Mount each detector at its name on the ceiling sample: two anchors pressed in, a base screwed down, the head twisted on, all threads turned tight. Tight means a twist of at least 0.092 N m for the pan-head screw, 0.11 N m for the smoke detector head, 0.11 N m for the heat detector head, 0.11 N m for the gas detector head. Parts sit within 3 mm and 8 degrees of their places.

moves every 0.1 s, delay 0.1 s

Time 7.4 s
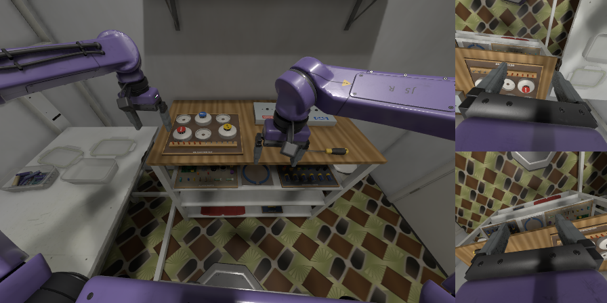C548 R534584319500600500400500506094e603527272 L438581351500600500400500506094e400524276 E504548

hold
R500497500 L500497500
R500491500e500491500 L500491500e500491500
R500481500e500482500 L500482500e500482500
R500472500e500474500 L500472500e500474500
R500467499e499471499 L500467499e501471499
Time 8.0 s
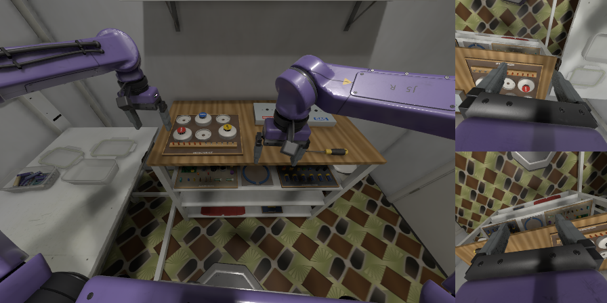C548 R534584319500600500400500506094e603527272 L438580351500600500400500506094e400524276 E504548

R500468499e499471499 L500468499e501471499
R500471500e500472499 L500470500e501472499
R500474500e500473500 L500474500e500473500
R500478500e501475501 L500477500e499474501
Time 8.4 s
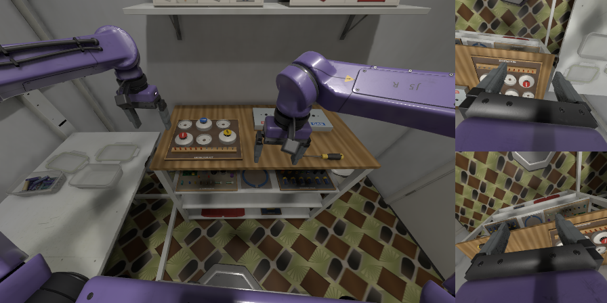C548 R534582319500600500400500506094e603527272 L438579351500600500400500506094e401523276 E504548

R500484500e501479502 L500484500e498479501
L500492500
hold
hold
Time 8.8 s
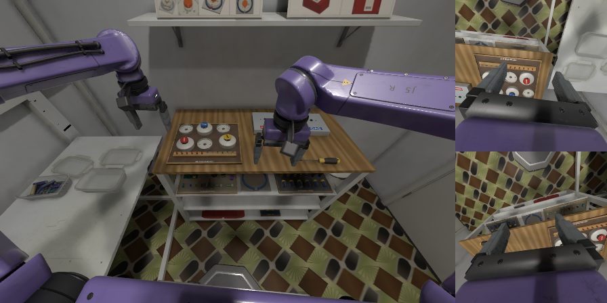C548 R534584319500600500400500506094e603528272 L438580351500600500400500506094e400524276 E504548

hold
hold
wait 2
R500500501501500500500
R501500506503501501500
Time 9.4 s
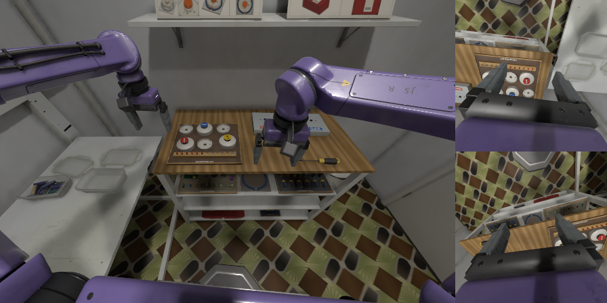C548 R534584319500600500400500506094e603528272 L438581351500600500400500506094e400524276 E504548

R501501512506503501500
R502500520510505502500
R502500527514507503500
R502498535518508505500
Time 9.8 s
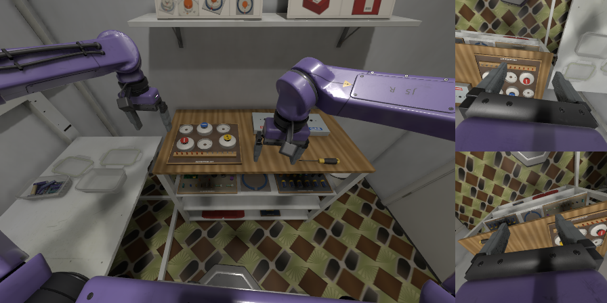C548 R534585322499600506400499509094e604528272 L438581351500600500400500506094e400524276 E504548

R502495541521510507500
R502491547525511510500
R501485551528511513500
R500479554531511516500
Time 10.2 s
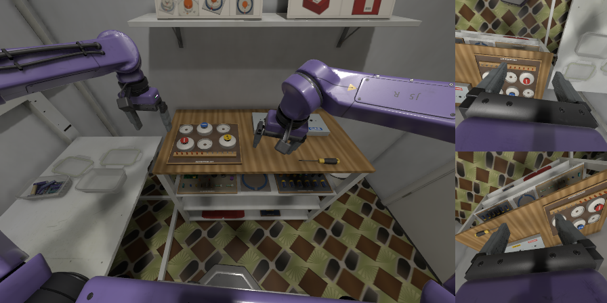C548 R535584335494596528402488518094e607530272 L438581351500600500400500506094e400524276 E504548

R498471554532510519500
R496464552533509522500e515513493
R493457548533506526500e516513491
R491450540533503529500e517514490
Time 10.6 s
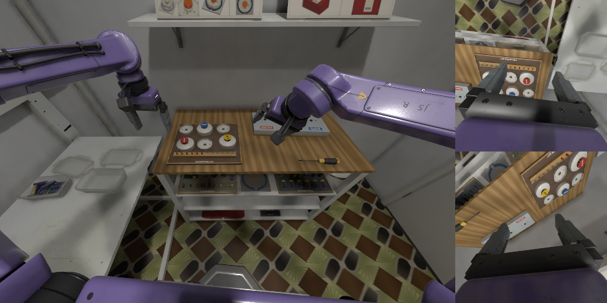C548 R534575353481578560410462521094e612534270 L438581351500600500400500506094e400524276 E504548

R489445530532499532500e519517489
R487442518530494534500e520519488
R484442504526487535500e520520487
R482445489522481534500e520521486
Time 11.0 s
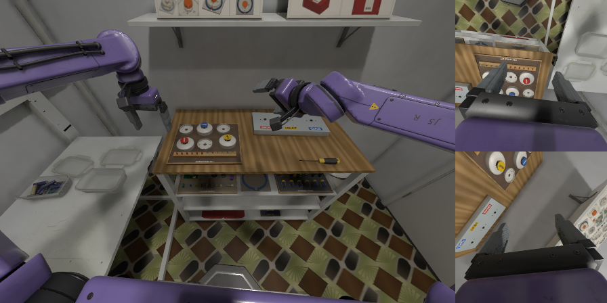C548 R530558365461541583430429502094e617539267 L438580351500600500400500506094e400524276 E504548

R481452474518475531500e519522485
R481463460513470527500e519524484
R482476448508466521500e518523482
R485491439503463514500e517524482
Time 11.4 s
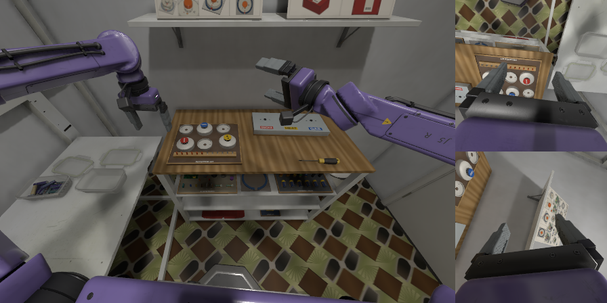C548 R524542359433504574463411471094e624546262 L438581351500600500400500506094e400524276 E504548

R489509433497462506500e515522481
R494527430492463497500e514523481
R501543430487465489500e513522480
R509558433483469481500e511520480
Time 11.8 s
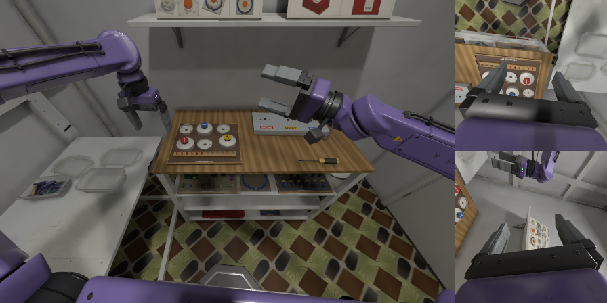C548 R520542338409494541488408462094e629553256 L438581351500600500400500506094e400524276 E504548

R519570439480474474500e510520480
R529579446479480468500e508519481
R540583455478487464500e507517480
R550583463478494460500e506517481
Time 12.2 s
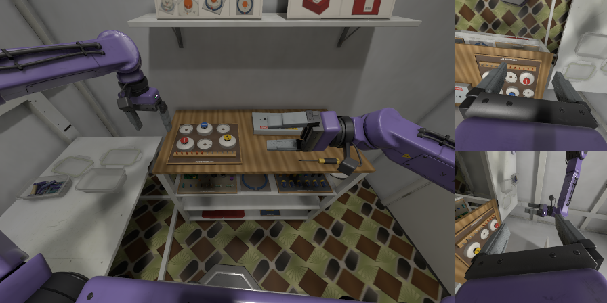C548 R525562317403523509475406476094e633561249 L438581351500600500400500506094e400524276 E504548

R558580470479500458500
R565575477481505457500
R570568482484510458500
R573559487487514459500
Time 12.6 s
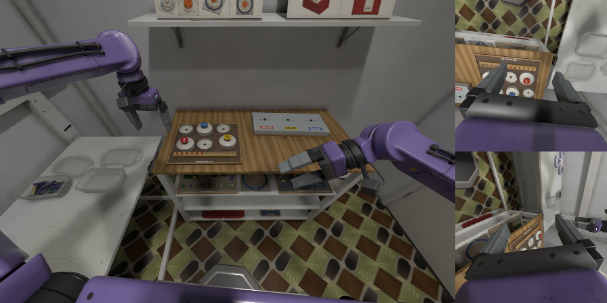C548 R543589306423564496436423495094e635566242 L438581351500600500400500506094e400524276 E504548

R573550491489517461500
R571540494492518463500
R566531496494518466500
R561523497496518470500
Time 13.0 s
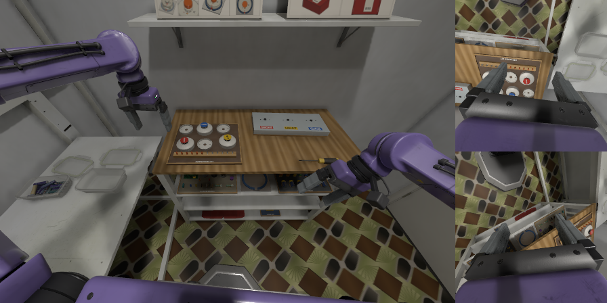C548 R567607303457590496411458517094e636571236 L438580351500600500400500506094e400524276 E504548

R554517497498516474500
R546511497500515478500
R537507498500512482500
R529504498501510486500
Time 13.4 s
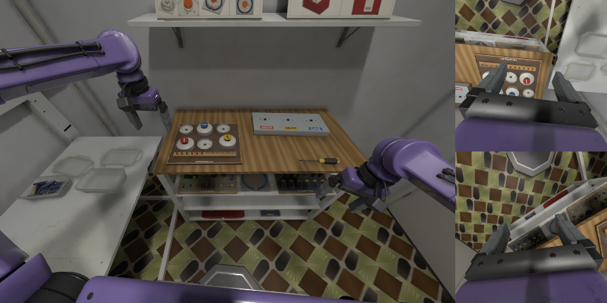C548 R586614302486599499407488536094e636574232 L438581351500600500400500506094e400524276 E504548

R519503499500506491500
R511501500500504495500
hold
R501500500
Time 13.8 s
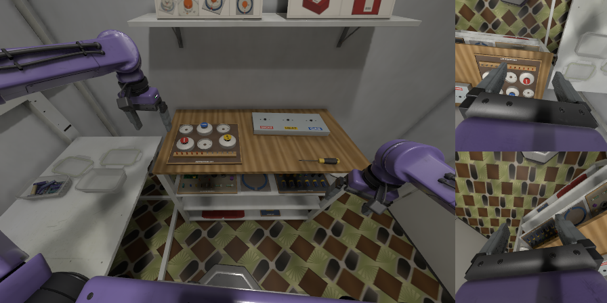C548 R594615302499600500410499544094e636575230 L438581351500600500400500506094e400524276 E504548

hold
hold
hold
L515507498500505500460
L531515497500510500460
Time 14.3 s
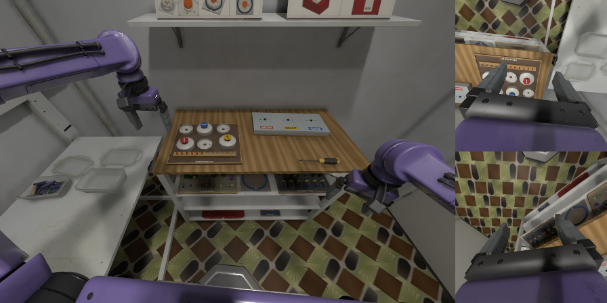C548 R594615302500600500411500545094e636575231 L438581351500600500400500506094e400524276 E504548

L547524496500515500460
L555527496500517500500e519503521
L559529495500519500500e522505523
L560530495500519500500e525506525
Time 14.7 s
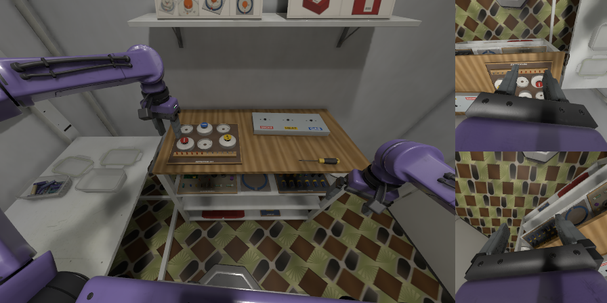C548 R594615302500600500411500545094e636575231 L453588350500600500403500522050e405524280 E504548

L560530494500520499500e529507525
L560530494500520499500e531508525
L560530494500520499500e533510525
L560530495500519500500e536512525
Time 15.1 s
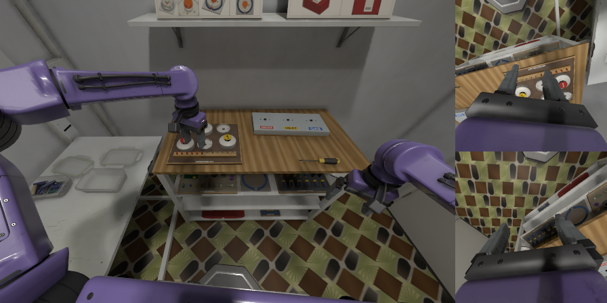C548 R594615302500600500411500545094e636575231 L473598349500600500410500544050e414526289 E504548

L560530495500519500500
L560530495501519499500
L560530495501520499500
L560529495501520499500e543522519
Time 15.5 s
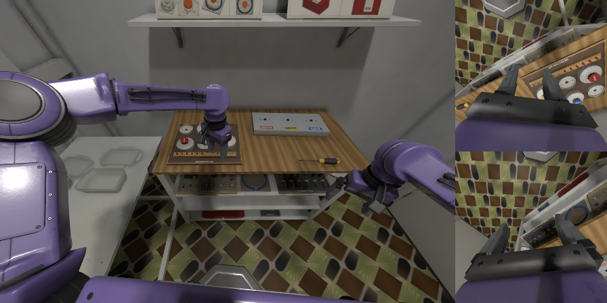C548 R594615302500600500411500545094e636575230 L493608347499600500422500563050e427530297 E504548

L560529495500519499500e546525518
L560530495500519499500e547528515
L560530495500519499500e549529512
L560530495501519499500e550531508
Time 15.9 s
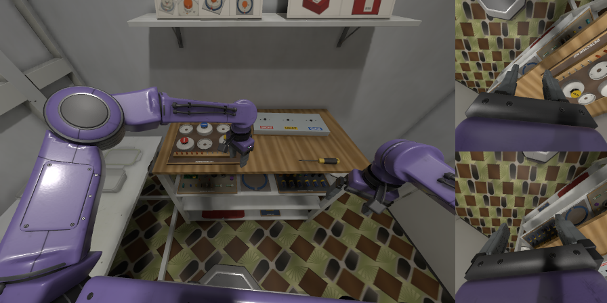C548 R594615302500600500411500545094e636574230 L513618346500600499438500579050e442537303 E504548

L558528495501519500500e550533504
L552527496501517500500
L536527497501513500500
L519527499
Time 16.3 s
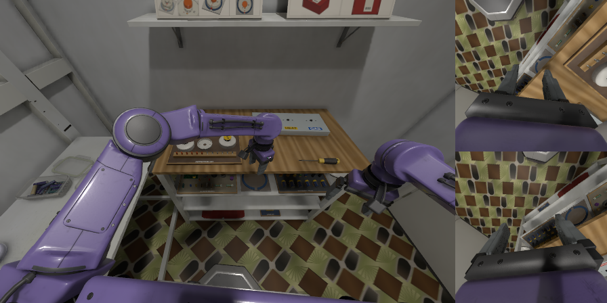C548 R594615302500600500411500545094e636575231 L531628344499600499456500590050e459548306 E504548

L505520501501503499500
L500510501500501499500
L499502501
hold
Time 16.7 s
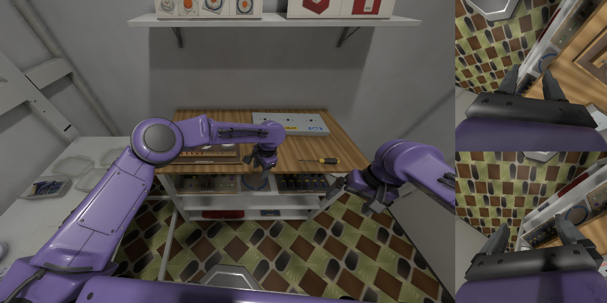C548 R594615302500600500411500545094e636575230 L534634344500600500460500592050e464554306 E504548

L500500500
hold
B500500496
B500500486
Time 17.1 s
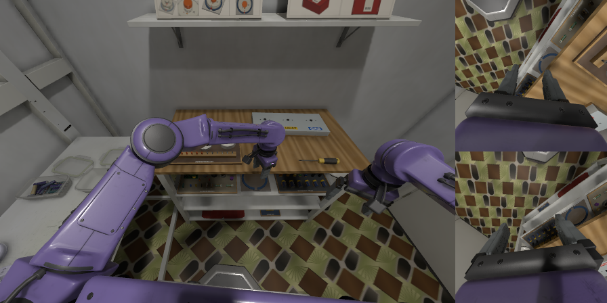C548 R594615302499600500411500545094e635575231 L534634344500600500460500592050e464554306 E504548

B500500470
R502500499 L502500499 B500500453
R503500498 B500500439
B500500430
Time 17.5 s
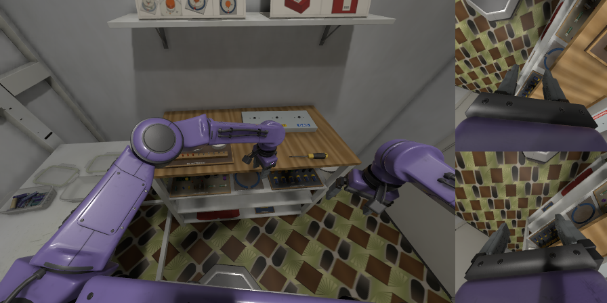C548 R594615302500600499411500545094e636574233 L535634344500600500460500592050e462554305 E504548

R501500498 L501499499 B500500425
B500500423
B500500425
B500500431
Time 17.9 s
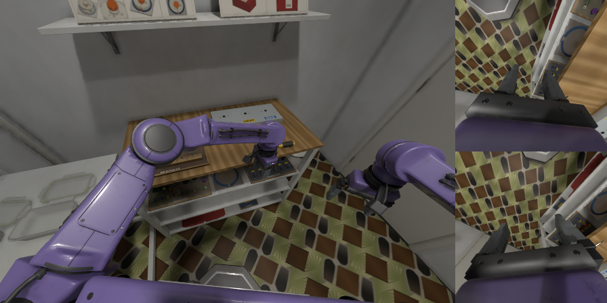C548 R594615302499600500411500545094e635575234 L535634344500600500460500592050e462554305 E504548

L500500500 B500500442
B500500454
R498499501500500499500 B500500470
L497500501 B500500485
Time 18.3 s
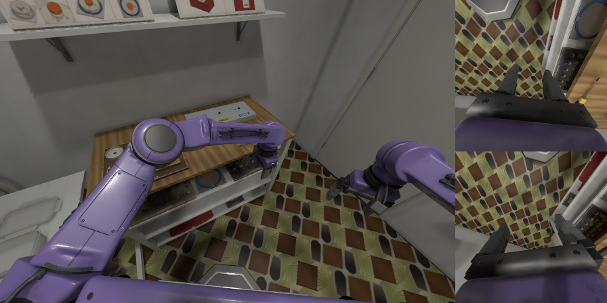C548 R594615302499600500411499545094e635575232 L535634344500600500460500592050e463554305 E504548

R497499502 B505500497
B515500501
R499501502500500500500 B529500501
R501502504 B541500501
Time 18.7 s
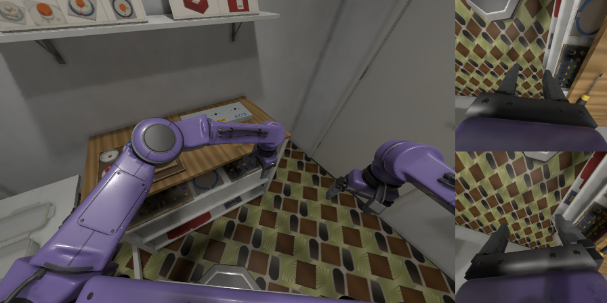C547 R594615302500600500411500545094e636575231 L535633345500600500460500592050e464554306 E504548

B551500500
B559500500
B566500500
B570500500
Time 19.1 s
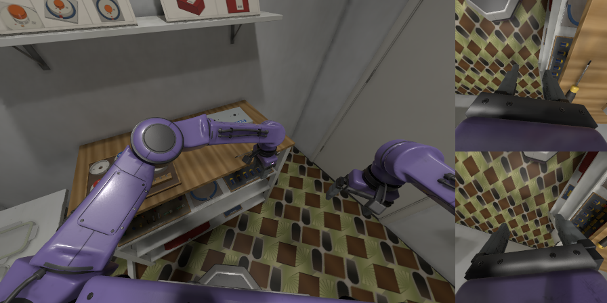C548 R594615302500600500411500545094e635575227 L534634344500600500460500592050e464554303 E504548

B571500500
B569500500
B565500500
B559500500
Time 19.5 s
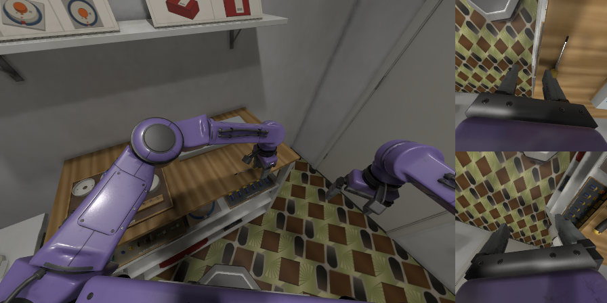C548 R594615302500600500411500545094e635575226 L534634344500600500460500592050e464554302 E504548

B552500500
B542500500
B530500500
B517500500
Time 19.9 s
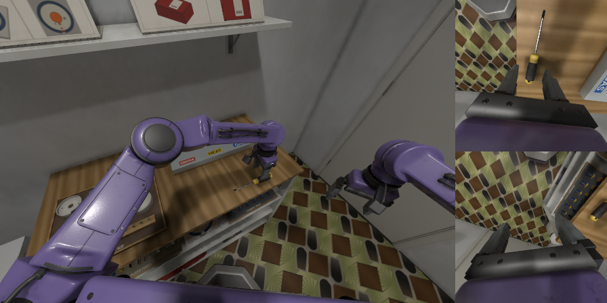C548 R594615302500600500411500545094e635574228 L534634344500600499460500592050e464554303 E504548

hold
hold
L499498497
hold
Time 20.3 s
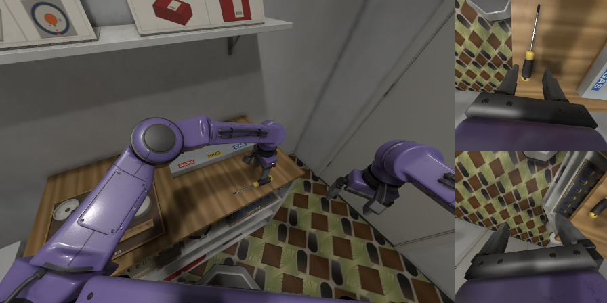C547 R594615302500600500411500545094e636575231 L534634344500600500460500592050e464554306 E504548

hold
hold
hold
hold
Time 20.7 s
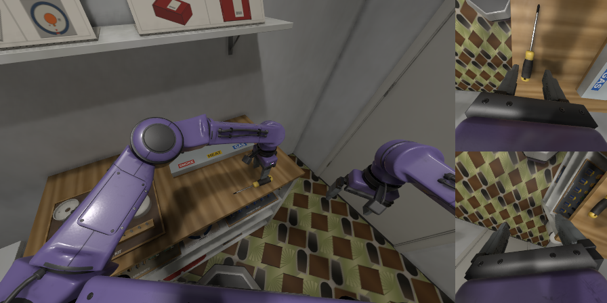C548 R594615302500600500411500545094e636575230 L534634344500600500460500592050e464554305 E504548

L500513498
L501528498
L501544497500501500500
L502550497
